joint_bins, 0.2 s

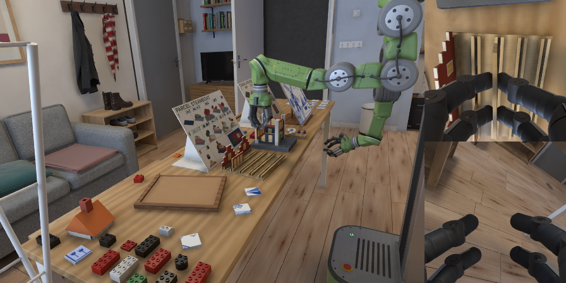R joints 80 -38 51 21 113 -66 -71, 322 -364 636, 88 -22 -42, 5 -84 55, 29, tips 18 -23 147, 18 22 147, -18 22 147, -18 -22 147. L joints -3 -7 82 29 47 -130 45, 539 175 911, 1 0 -100, -100 9 -1, 0, tips 18 6 146, 18 -8 146, -18 -7 146, -18 7 146. Torso joints 716. Base. Camera 130 1302 1278, 47 -81 -34, -87 -48 -7

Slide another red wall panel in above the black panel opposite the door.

128 128 126 131 127 128 129 60 128 128 128 128 128 128 128 128 128 128 128 128 116 149 140 105 142 109 156 0 128 128 128 128 128 128 128 128 128 128 128 128 128 128 128 128
